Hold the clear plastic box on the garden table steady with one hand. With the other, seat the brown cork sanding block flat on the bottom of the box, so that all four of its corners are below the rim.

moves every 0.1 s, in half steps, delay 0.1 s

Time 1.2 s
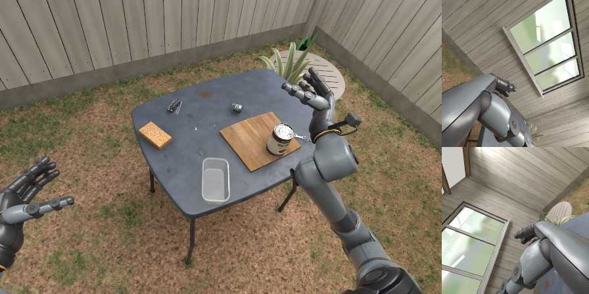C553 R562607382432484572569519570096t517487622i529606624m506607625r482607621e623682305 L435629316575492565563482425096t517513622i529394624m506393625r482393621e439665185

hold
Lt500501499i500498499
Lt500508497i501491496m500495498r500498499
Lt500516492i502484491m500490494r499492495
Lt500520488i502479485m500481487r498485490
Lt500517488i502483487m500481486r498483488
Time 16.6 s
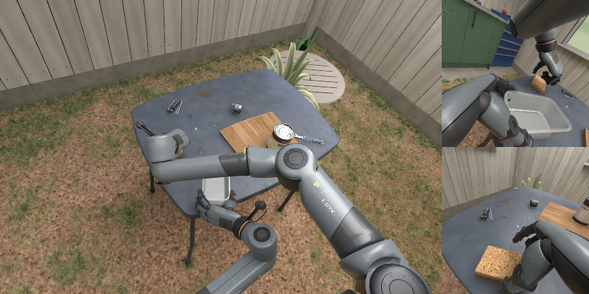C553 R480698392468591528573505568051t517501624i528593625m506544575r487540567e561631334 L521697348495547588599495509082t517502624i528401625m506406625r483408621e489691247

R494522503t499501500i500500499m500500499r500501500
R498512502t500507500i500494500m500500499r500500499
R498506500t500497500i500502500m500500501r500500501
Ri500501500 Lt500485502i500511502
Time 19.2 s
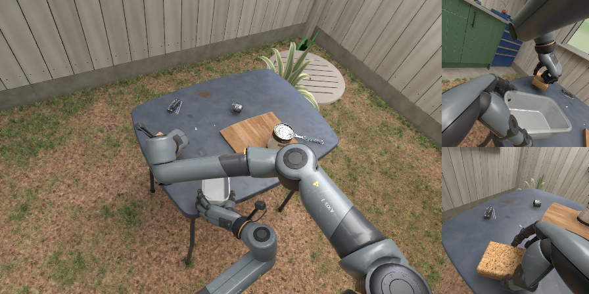C553 R480696392466590526568504574038t516508623i527580625m506544565r487542558e563629336 L521697348495547588599495509082t517502624i528401625m506406625r483408621e489690247

R524450486500442500500t504518499m500501499r500501499e598458521
R530458483500440500500e599460513
R533464481500440500500e598466505
R537468478500440500500e592466496
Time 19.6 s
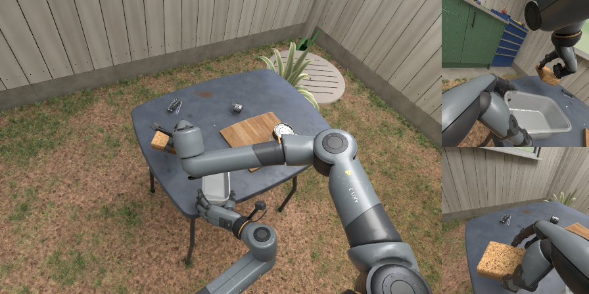C553 R485686389458590511532504595038t517508623i527580625m506545563r486543557e584621340 L521697348495547588599495509082t517502624i528401625m506406625r483408621e489690247

R541476476498440498500
R541480476498440498500
R543484475500440500500
R544490473500440500500
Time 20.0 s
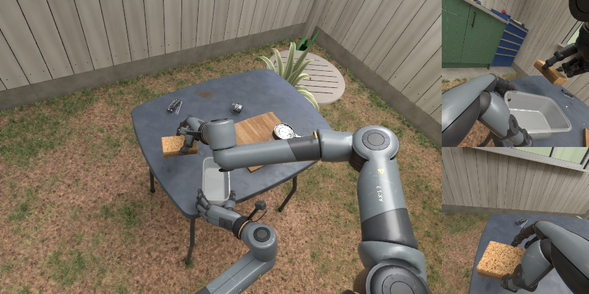C553 R493680383459591491488504599038t517508624i527580625m506545563r486543557e602614339 L521697348495547588599495509082t517502624i528401625m506406625r483408621e489691247

R544494473498440500500e550468480 Lt502485502i500512502m499504500
R542498473498440500500
R541502474498442498500
R541506474498444498500
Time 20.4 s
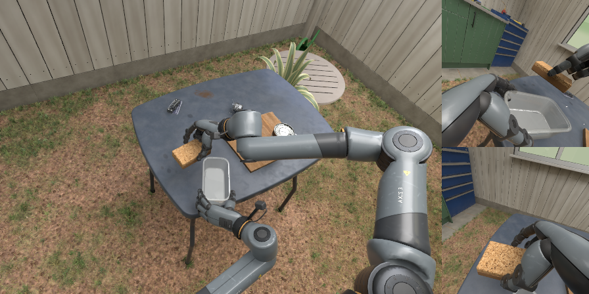C553 R503678377466590474446503584038t517508624i527580625m506545563r486543557e614609335 L521697348495547588599495509083t517503624i528401625m506406625r483408621e489690247

R539506474500442500500
R540510472500440500500
R540512470498440498500
R538514472498440498500
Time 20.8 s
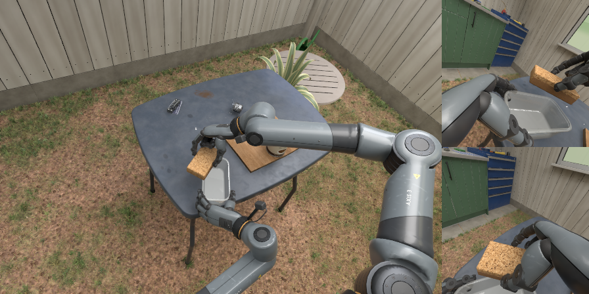C553 R512680370480591463416503554038t517508624i527580625m506545563r486543557e618610334 L521697348495547588599495509083t517503624i528401625m506406625r483408621e489691247

R534516473498444500500
R527516478498458500500
R520516485498474498500
R511510492498486498500
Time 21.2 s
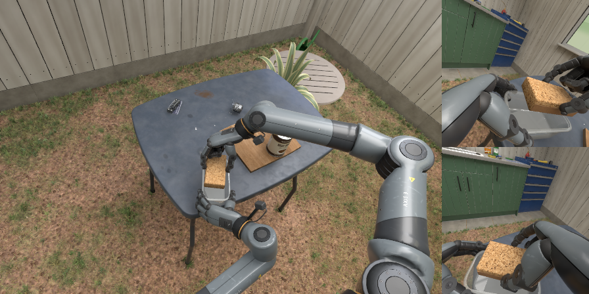C553 R520683364495591458402503518038t517508624i527580625m506545563r486543557e618616335 L521697348495547588599495509083t517503624i528401625m506406625r483408621e489691247

hold
hold
R498506500500502500500
R496512503
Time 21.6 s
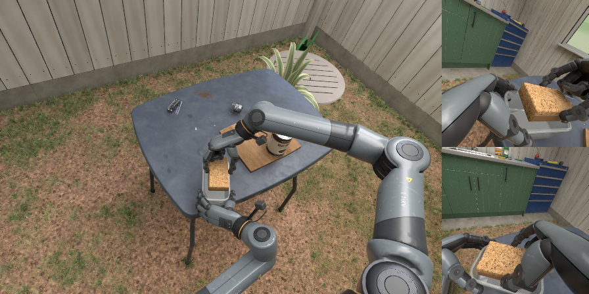C553 R522684363498590457401504511038t517508624i527580625m506545563r486543557e618618335 L521697348495547588599495509083t517503624i528401625m506406625r483408621e489691247

R496522503500502500500
R498526502500504500500
R500524500
R500516498e498500500
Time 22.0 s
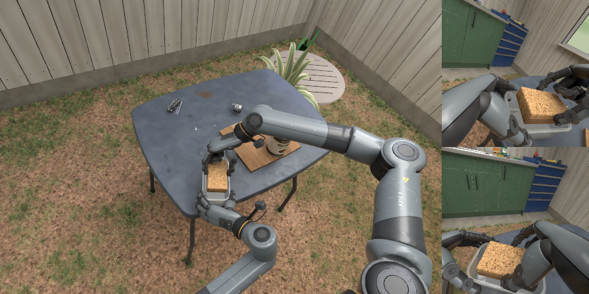C553 R521689364498590457401504513038t517508624i527580625m506545563r486543557e617619335 L521697348495547588599495509083t517503624i528401625m506406625r483408621e489691247

R500510500e494498503
hold
R500502500
hold
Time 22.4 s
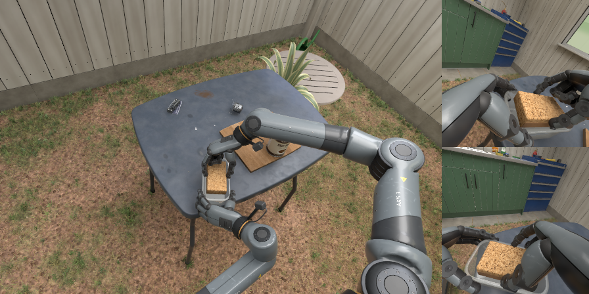C553 R521691364497590457401504514038t517508624i527580625m506545563r486543557e616620336 L521697348495547588599495509083t517503624i528401625m506406625r483408621e489690247

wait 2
Rt502514499i499487498
Rt501505500i500495500
Rt500499500i500501500
Rt500499500i500501500 Lt501485501i500512502m499504500
R498500500t500498500i500502500 Li500512502m499504500
Rt500498500i500502500 Li500512502m499504500
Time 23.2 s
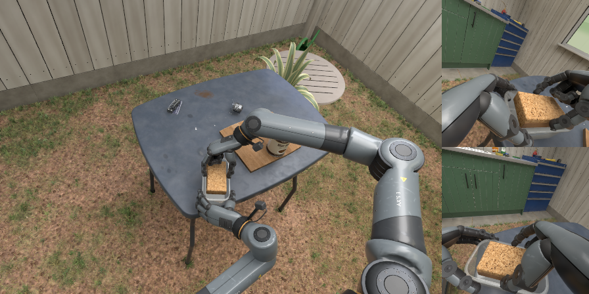C553 R521691364497590457401504514041t517506623i527582625m506545563r486543557e616620336 L521697348495547588599495509082t517502624i528401625m506406625r483408621e489690247

Rt500497500i500502500 Li500512502m499504500
Rt500499500i500503500m500499503r500499502 Li500512502m499504500
Rt500501500m500500506r500498506 Li500512502m499504500
Rm500500506r500497507 Li500512502m499504500
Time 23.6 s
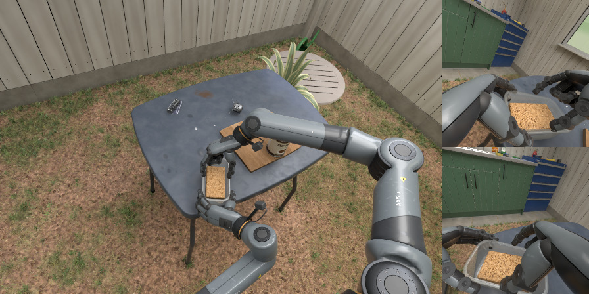C553 R521691364497590457401504514044t517504623i527585625m506544565r487542558e616620336 L521697348495547588599495509081t517502624i528401625m506407625r483408621e489690247

Rm500500506r500499506 Li500512502m499504500
Rt500501500m500500505r500500504 Li500512502m499504500
Rm500499505r500500503 Li500512502m499504500
R502498500 Li500512502m499504500
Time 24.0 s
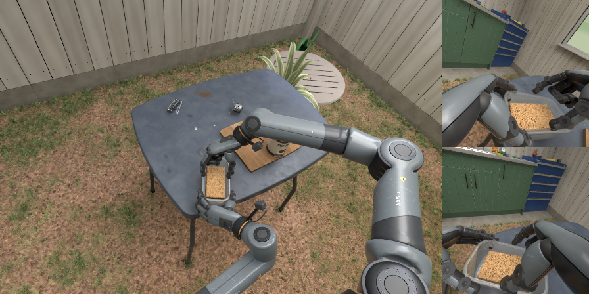C553 R521691364497590457401504514043t517505623i527586625m506544573r487540565e616620336 L521697348495547588599495509082t517502624i528401625m506407625r483408621e489690247

R508498501502500498500 Li500512502m499504500
R517496504501500494500 Li500512502m499504500
R528496512500500490500 Li500512502m499504500
R536498521500500486500 Li500512502m499503500
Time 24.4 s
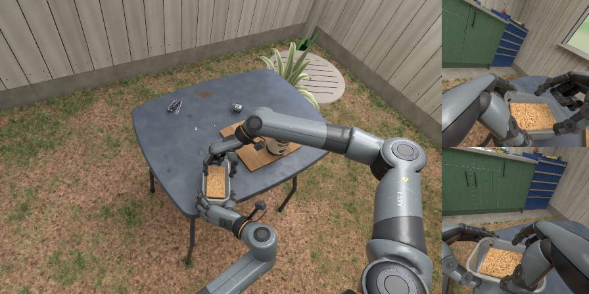C553 R524691365500591458401507514043t517506623i527586625m506544575r487540566e617619335 L521697348495547588599495509081t517502624i528401625m506407625r483408621e489690247

R532506527499500482500 Li500512502m499503500
R523514531500500484500 Li500512502m499504500
R512518523500500486500 Li500512502m499504500
R504518514500500490500 Li500512502m499504500
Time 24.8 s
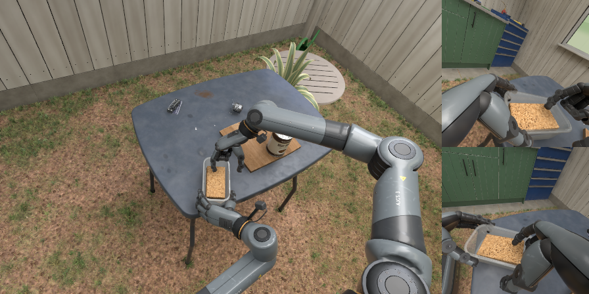C553 R530693371510590458403518514043t517506623i527586625m506544575r487540566e615619336 L521697348495547588599495509082t517502624i528401625m506407625r483408621e489690247

R501512504 Li500512502m499504500
R502508502501500496500 Li500512502m499504500
Ri500502500 Li500512502m499504500
R502510502500500498500 Li500512502m499504500
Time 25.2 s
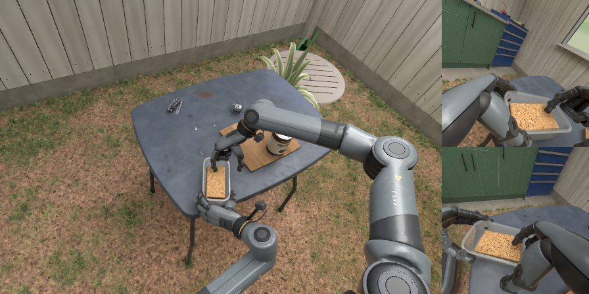C553 R530694372514590458403521514043t517506623i527585625m506544575r487540566e613620337 L521697348495547588599495509082t516502624i528401625m506407625r483408621e489690247

Li500512502m499503500
Li500512502m499503500
R502506502t500497500i501506499 Lt502489502i500509502m499503500
R502490502i501507499 Lt501497501i500503501m500501500
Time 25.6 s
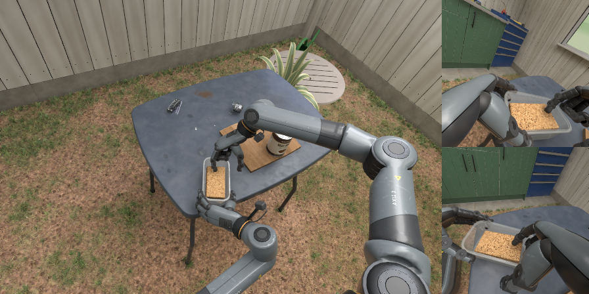C553 R530694372513590457403521513042t517506623i527585625m506544575r487540566e613620337 L521697348495547588599495509082t516502624i528401625m506407625r483408621e489690247

R504470501i501507499e502476498 Lt500501500i500499500m500499500r500499500
R511436504i500502500e511466492 Li500499500m500498500r500498500
R519412507i500499501 Lt500501500i500499500m500498500r500497500
R532410513i500498501 Lt500501500i500498500m500497500r500497500
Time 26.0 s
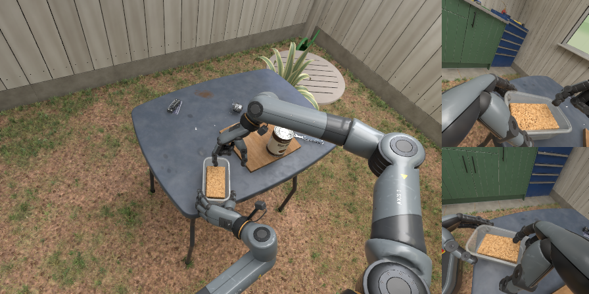C553 R532685373514590458403521514048t517503623i528592624m506544575r487540566e614616336 L521697348495547588599495509086t516505624i529398625m506405625r483407621e489691247

R539420518 L500498498t500505499i500496499m500493500r499493500
R533440515 L500488490t501512496i501490495m500486498r499484498
R518460509 L501472478t501516493i501486493m500483495r498482496
R507480503 L500452462i501489494m500487495r499486495e509514476
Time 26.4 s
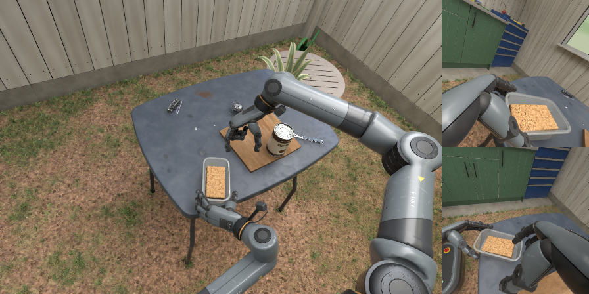C553 R539669376514590458403521514048t517503623i528590625m506544575r487540566e619611333 L521695346495547588599495509096t516512622i529393623m506395624r482395620e488691246

L500436449t500506496i501492495e515518467
L502432445e514514474
L500434447
L500450460
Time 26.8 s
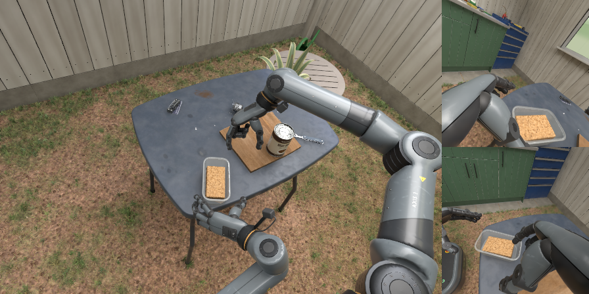C553 R540668376514589458403522514048t517503623i528590625m506544575r487540566e619610333 L522682335495547588599494509096t517521617i530387620m506385620r481385616e490694241

L500470476
L500486490t500501500
hold
hold
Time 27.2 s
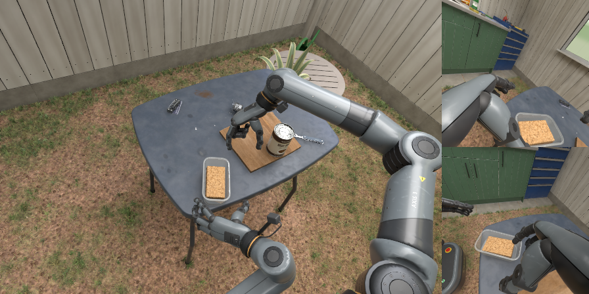C553 R540668376514589458403522514048t517503623i528590625m506544575r487540566e619610333 L522676331495547588599494509096t517521617i530387620m506385620r481384616e491694240

R500500500 L500500500
hold
hold
hold
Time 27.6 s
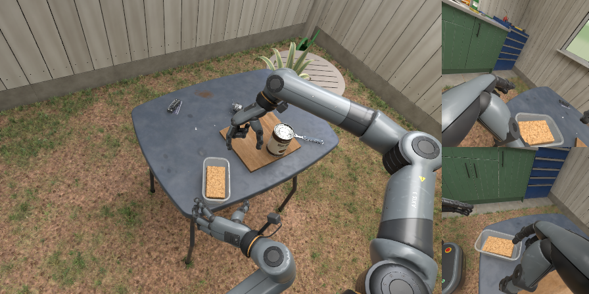C553 R540668376514589458403522514048t517503623i528590625m506544575r487540566e619610333 L522676331495547588599494509096t517522617i530387620m506385620r481384616e491694240

hold
hold
hold
hold
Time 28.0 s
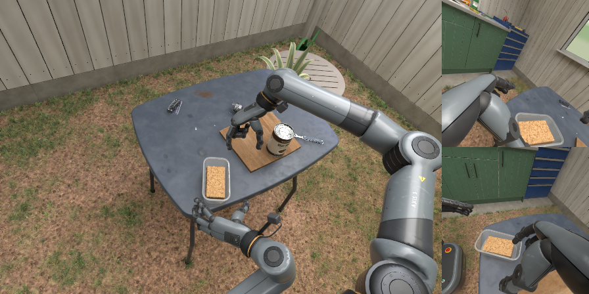C553 R540668376514589458403522514048t517503623i528590625m506544575r487540566e619610333 L522676331495547588599494509096t517522617i530387620m506385620r481384616e491694240

done
